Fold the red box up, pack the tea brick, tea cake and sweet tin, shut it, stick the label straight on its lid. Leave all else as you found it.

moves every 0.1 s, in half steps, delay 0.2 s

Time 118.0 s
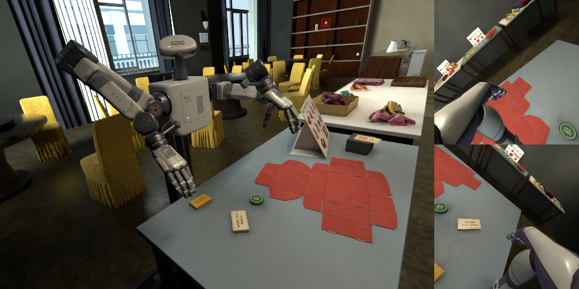C523 R464597404500600500575500434096t515488623i521606624m504606625r487607622l472604602e386496445 L553568445500600500425500566096t515512623i521394624m504394625r487393622l472396602e559554533

hold
R500494500 L500494500
R500480500e502480502 L500480500e500482500
R500464500e500466500 L500464500e500464500
R500456500e498458498 L500456500e500456500
R500462500e497462495 L500462502e500460500
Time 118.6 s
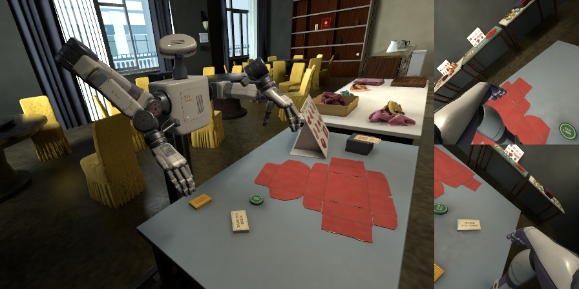C523 R464594404500600500575500434096t515488623i521606624m504606625r487607622l472604602e387495446 L553565444500600500425500566096t515512623i521394624m504394625r487393622l472396602e559553533

R500474500e499474496 L500474500e502472502
hold
hold
hold
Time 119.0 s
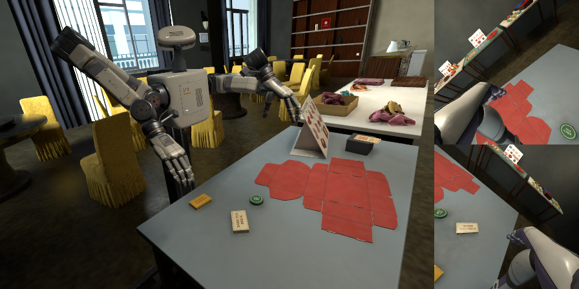C523 R464587404500600500575500434096t515488623i521606624m504606625r487607622l472604602e386487445 L553558445500600500425500566096t515512623i521394624m504394625r487393622l472396602e559545533

hold
hold
hold
R499500496
R494500489498502500500e486510498
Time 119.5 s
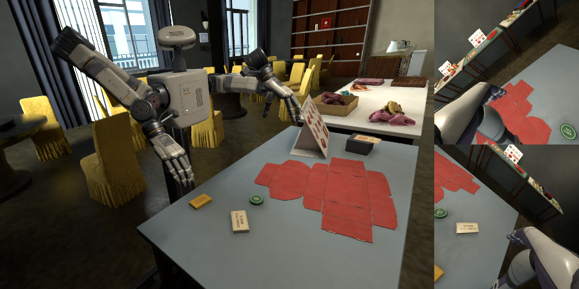C523 R464587404500600500575500434096t515488623i521606624m504606625r487607622l472604602e386487445 L553558445500600500425500566096t515512623i521394624m504394625r487393622l472396602e560544533

R489498482496502497500e472522495
R482498474496502497500e462530495
R479500470496504497500e456538494
R476504465496504497500e451550491
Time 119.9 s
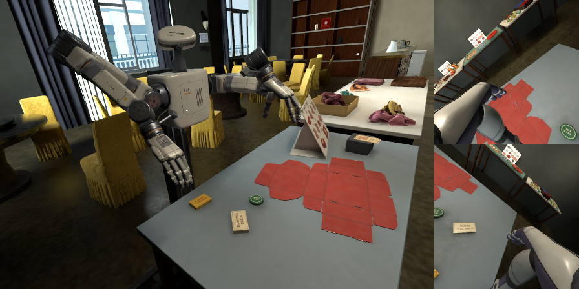C523 R462587401501600498575498434096t515488623i521606624m504606625r487607622l472604602e383489445 L553558445500600500425500566096t515512623i521394624m504394625r487393622l472396602e559544533

R476508463497504495500e447562490
R477514461497504495500e447572488
R480522464e450584485
R485530469500498498500e457596482
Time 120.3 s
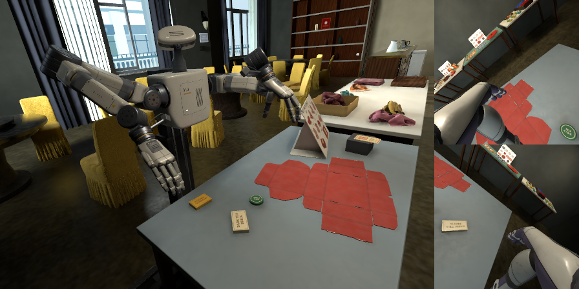C523 R457588394504600496572495431096t515488623i521606624m504606625r487607622l472604602e373499443 L553558445500600500425500566096t515512623i521394624m504394625r487393622l472396602e559544533

R496540475502494498500e465606479
R509546481502492498500e480610478
R524550490504488501500e494616475
R541552499506484501500e514616470
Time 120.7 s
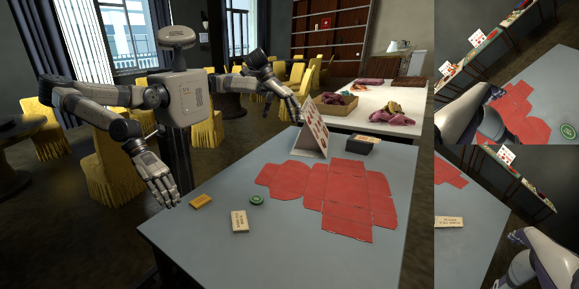C523 R455595387506600497574494433096t515488623i521606624m504606625r487607622l472604602e364519439 L553558445500600500425500566096t515512623i521394624m504394625r487393622l472396602e560544533

R557550508506478501500e526614470
R570548517504474501500e540608471
R583540525504470501500e556598469
R592530531502468502500e568584470
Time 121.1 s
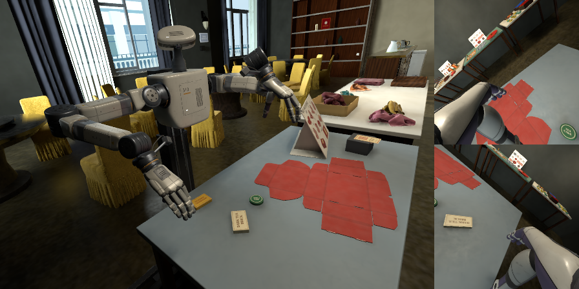C523 R465606388505600502582497443096t515488623i521606624m504606625r487607622l472604602e366543433 L553558444500600500425500566096t515512623i521394624m504394625r487393622l472396602e559544533

R597524538502464502500e574574473
R596514542500464502500e580562476
R592506543498466502500e579548480
R588498544496466501500e580538482
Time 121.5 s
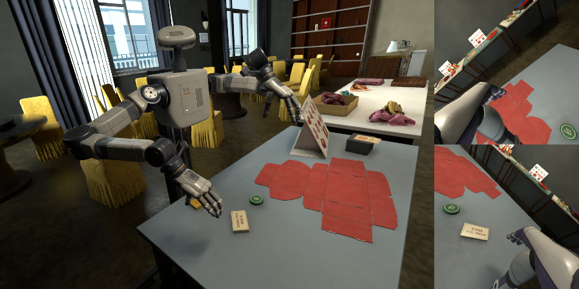C523 R482612394503600505593499462096t515488623i521606624m504606625r487607622l472604602e380562427 L553558444500600500425500566096t515512623i521394624m504394625r487393622l472396602e559544533

R580494543496468501500e574528485
R570492539496472501500e567520488
R557490535496476501500 L500500500
R544492528496480499500
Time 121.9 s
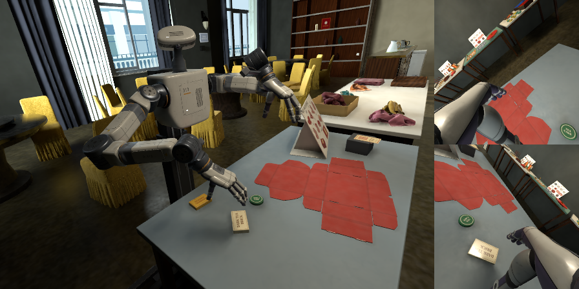C523 R502612404501600503599500489096t515488623i521606624m504606625r487607622l472604602e397571423 L553558445500600500425500566096t515512623i521394624m504394625r487393622l472396602e559544533

R529492519496486499500
R516496511498492500500
hold
hold
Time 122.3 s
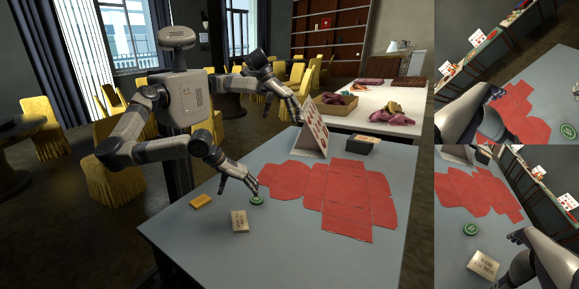C523 R511610409500600500600500502096t515488623i521606624m504606625r487607622l472604602e407573422 L553558445500600500425500566096t515512623i521394624m504394625r487393622l472396602e559544533

hold
R500532500t500505501i500495501m500495500r500495500l500497502
R500564500
R498580500502502500500i500494501m500495500r500495500l500497502
R498570498t500502500i500499500m500499500r500496500l500496502
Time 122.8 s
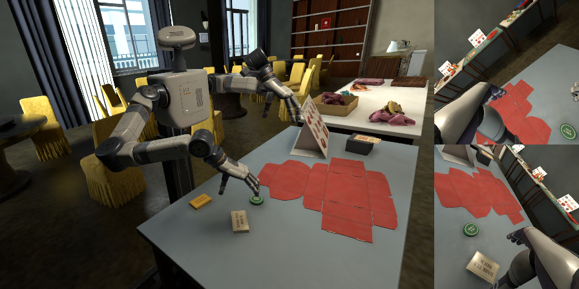C523 R511612410500600500600500503096t515489623i521604625m504605625r487605622l472604603e407574422 L553558445500600500425500566096t515512623i521394624m504394625r487393622l472396602e559545533

R500544500t500509502i500496501m500498500
R500516502t500502500i500499500m500497500l500498501
Rt500507501i500496500m500498500
Rt500513501i500494501m500496500
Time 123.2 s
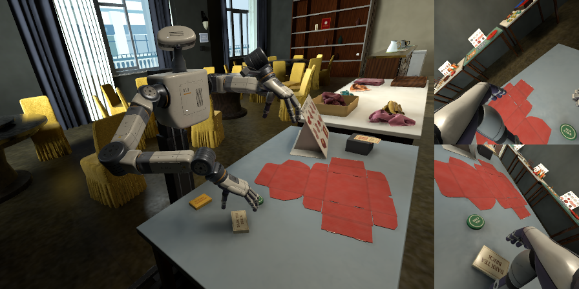C523 R511626410500600501600500502090t515495624i521599626m504601625r488599622l472599605e407579424 L553558444500600500425500566096t515512623i521394624m504394625r487393622l472396602e559545533

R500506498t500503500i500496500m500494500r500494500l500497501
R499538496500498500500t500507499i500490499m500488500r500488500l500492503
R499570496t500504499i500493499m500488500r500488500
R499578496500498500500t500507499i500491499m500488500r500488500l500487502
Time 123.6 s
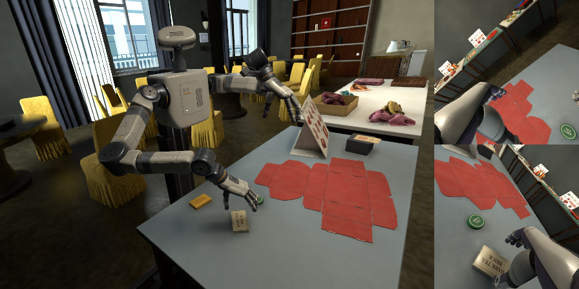C523 R511627410500600500600500502073t515506626i521593626m504596625r488597622l472598606e407579424 L553558445500600500425500566096t515512623i521394624m504394625r487393622l472396602e559545533

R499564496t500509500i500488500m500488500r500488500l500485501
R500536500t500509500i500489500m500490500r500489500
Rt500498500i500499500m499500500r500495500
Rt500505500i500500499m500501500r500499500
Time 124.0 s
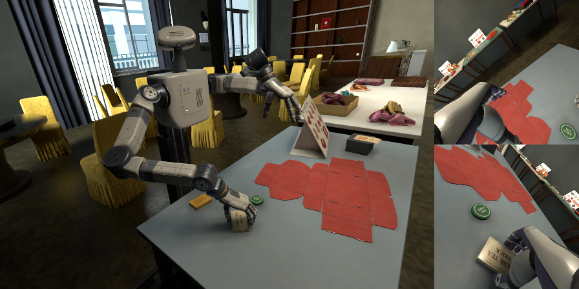C523 R511641409500600501600500504054t515512625i521581625m504581625r488581622l472582609e408585427 L553558444500600500425500566096t515512623i521394624m504394625r487393622l472396602e559545533

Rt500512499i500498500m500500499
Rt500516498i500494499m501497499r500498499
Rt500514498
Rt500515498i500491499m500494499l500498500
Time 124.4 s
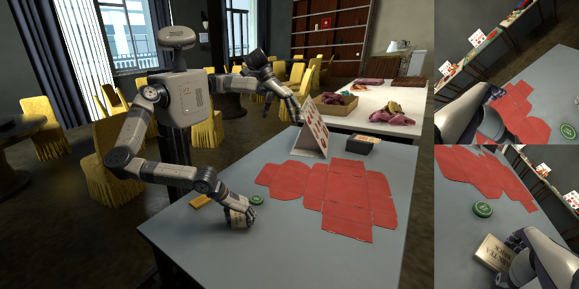C523 R510642409500600500600500504052t516512625i521579625m504579625r488578622l472577609e408585427 L553558445500600500425500566096t515512623i521394624m504394625r487393622l472396602e559545533

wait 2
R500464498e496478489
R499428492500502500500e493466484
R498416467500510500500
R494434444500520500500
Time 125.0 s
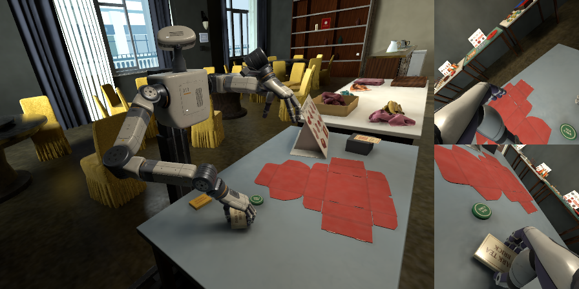C523 R510640409500600501600500504051t516512624i521578625m504578625r487578621l472575609e408584427 L553558444500600500425500566096t515512623i521394624m504394625r487393622l472396602e559544533

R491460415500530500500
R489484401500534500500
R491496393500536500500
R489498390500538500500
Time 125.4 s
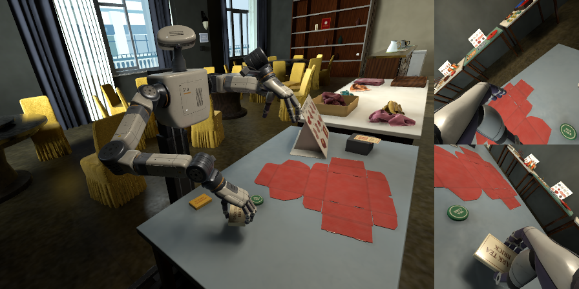C523 R509626395500600500599500487051t516512624i521578625m504578625r487578621l472575609e408578424 L553558445500600500425500566096t515512623i521394624m504394625r487393622l472396602e560544533

R489500392500538500500
R490504399498536500500
R491522413498530500500
R492544431498524500500
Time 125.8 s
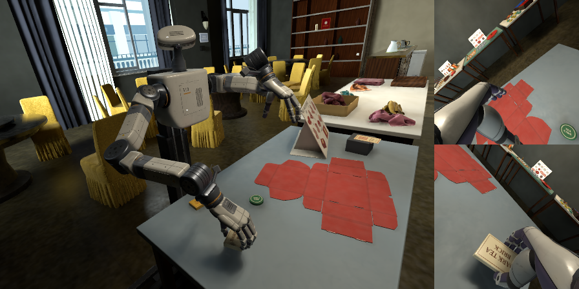C523 R507626372500600501592500461051t516512624i521578625m504578625r487578621l472575609e413577423 L553558445500600500425500566096t515512623i521394624m504394625r487393622l472396602e560544533

R497562463
R499564486498504502500
R500552498
R500536502
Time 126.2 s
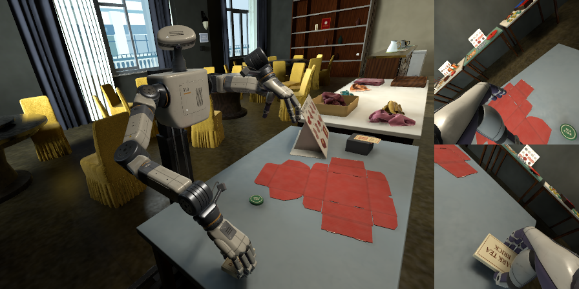C523 R505636360500600501585500448051t516512624i521578625m504578625r487578621l472575609e421578423 L553558444500600500425500566096t515512623i521394624m504394625r487393622l472396602e559544533

R500518502
hold
hold
Rt499512499i500494500m500497500r500498500
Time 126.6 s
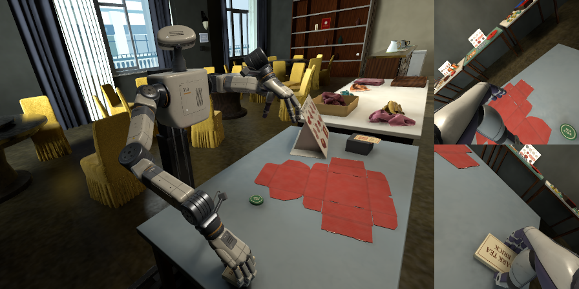C523 R505642360500600500585500448051t516512624i521578625m504578625r487578621l472575609e424581425 L553558444500600500425500566096t515512623i521394624m504394625r487393622l472396602e559544533

Rt500504500i500498500m500499500r500499500
Rt500499500i500501500m500501500r500501500l500501500
Rt500497500i500503500m500503500r500503500l500504500
Rt500495500i500505500m500505500r500505500l500506500
Rt500484500i500517500m500517500r500517500l500521497
Ri500516500m500517500r500518500l500520496
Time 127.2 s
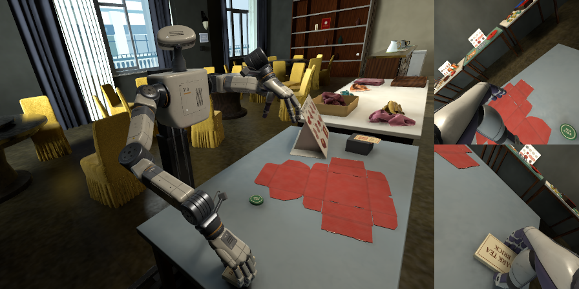C523 R505642360500600500585500448055t516510624i521580625m504580625r487579621l472577609e424581425 L553558444500600500425500566096t515512623i521394624m504394625r487393622l472396602e560544533

Rt499491500m500512500
hold
Rl500502499
hold
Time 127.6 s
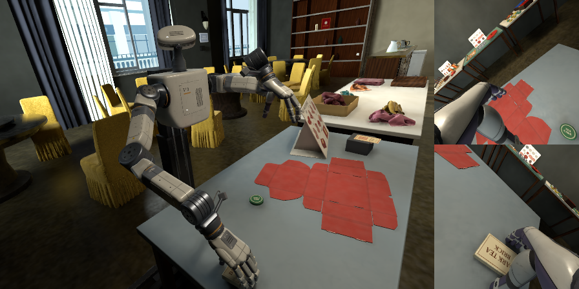C523 R505642360500600500585500448087t516495625i521597625m504597625r487597622l472597606e424581425 L553558445500600500425500566096t515512623i521394624m504394625r487393622l472396602e560544533

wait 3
R500496500
R500470500
R500440500e480474486
R500424500
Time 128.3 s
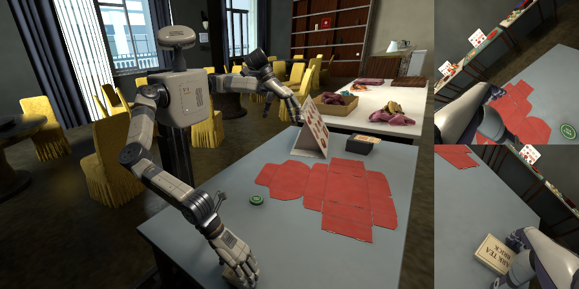C523 R505641360500600500585500448087t515495625i521597625m504598625r487599621l473597606e424581425 L553558444500600500425500566096t515512623i521394624m504394625r487393622l472396602e560544533

R500424500
R500426500
R503432507
R513452539500498500500
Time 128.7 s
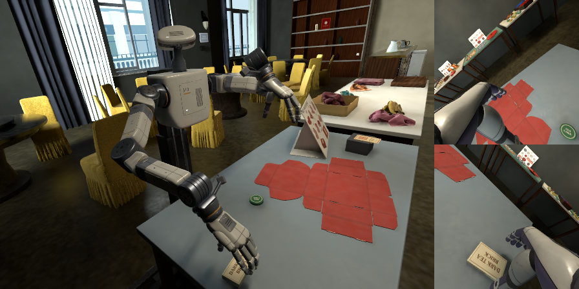C523 R505626360500600500585500448087t515495625i521598625m504598625r487599621l473597606e420576422 L553558445500600500425500566096t515512623i521394624m504394625r487393622l472396602e559544533

R525478576500494500500
R531492597502492500500
R531492597502492500500
R533492597500492500500e489504502
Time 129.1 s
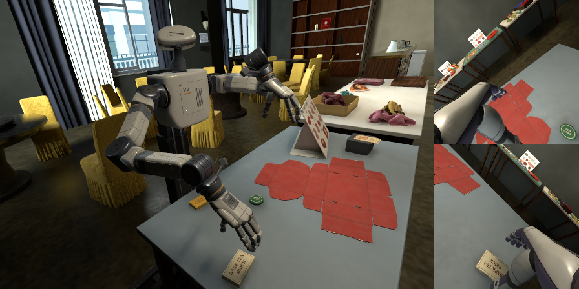C523 R509617371500600500587500450087t515495625i521598625m504598625r487599621l473597606e416574421 L553558445500600500425500566096t515512623i521394624m504394625r487393622l472396602e559544533

R532494595500492500500e494502501
R531492597502492500500
R531492599502492500500
R531494597500492500500
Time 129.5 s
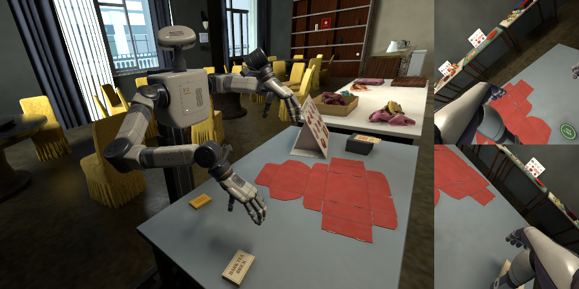C523 R515616389500600499589500455087t515495625i521598625m504598625r487599621l473597606e414575422 L553558445500600500425500566096t515512623i521394624m504394625r487393622l472396602e559544533

R532498595500492500500
R532506595502492500500
R530516591502494500500
R527528586500494500500
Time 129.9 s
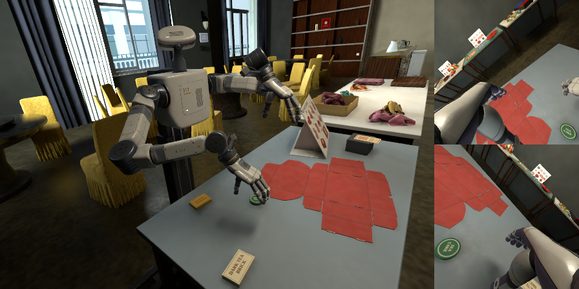C523 R522615412500600500592500460087t515495625i521598625m504598625r487599621l473597606e417578423 L553558445500600500425500566096t515512623i521394624m504394625r487393622l472396602e559544533

R526538582500494500500
R527546578500494500500
R524546571502494500500
R514530545
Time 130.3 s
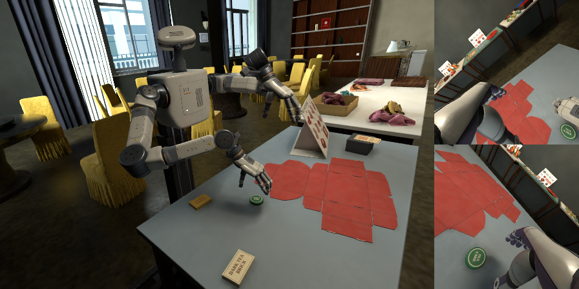C523 R527620428500600500593500464087t515495625i521598625m504598625r487599621l473597606e423584426 L553558445500600500425500566096t515512623i521394624m504394625r487393622l472396602e559544533

R505510517500498500500
R500500500
hold
hold
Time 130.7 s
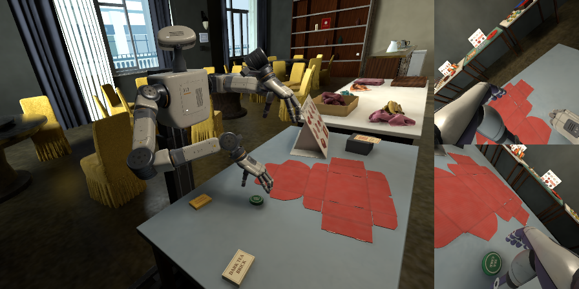C523 R531626438500600500594500467087t515495625i521598625m504598625r487599621l473597606e427588429 L553558445500600500425500566096t515512623i521394624m504394625r487393622l472396602e559544533

hold
R500538498t500510500i500488500m500488500r500488500l500490503e493508505
R499574496l500489503e490518512
R497580495t500509499i500489500m500488500r500488500l500488502
